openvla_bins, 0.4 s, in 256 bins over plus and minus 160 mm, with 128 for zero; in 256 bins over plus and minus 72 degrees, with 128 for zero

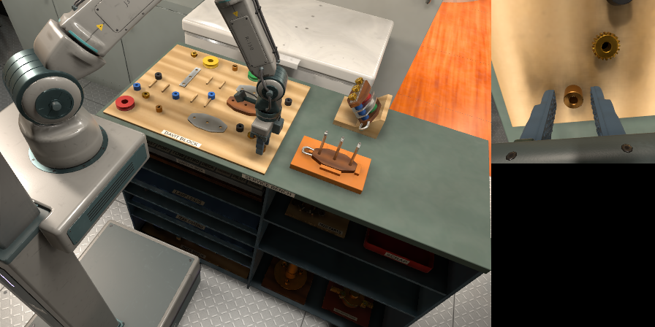R 50 -53 1045, -7 65 76, 41 -67 61, 36. Base. Camera 1585, 7 -65 -76

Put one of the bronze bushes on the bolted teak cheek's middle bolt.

128 128 127 128 128 128 0 128 128 128
